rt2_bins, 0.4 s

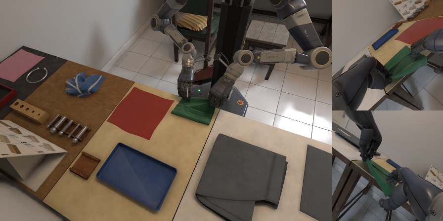R 437 -60 8, 47 23 -85, 84 18 51, 61, tips 15 9 124, 21 85 126, 4 85 125, -12 85 122, -28 87 109. L 465 63 43, 17 -15 -97, -95 25 -20, 0, tips 14 -40 125, 22 -51 126, 4 -48 125, -12 -47 121, -28 -49 109. Base. Camera 1055 191 800, -49 -33 -81, -44 89 -9

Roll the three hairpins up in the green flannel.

0 132 128 120 134 110 126 94 128 128 128 128 128 128 128 128 128 128 128 128 128 128 128 128 128 128 128 128 128 255 128 128 128 128 128 128 128 128 128 128 128 128 128 128 128 128 128 128
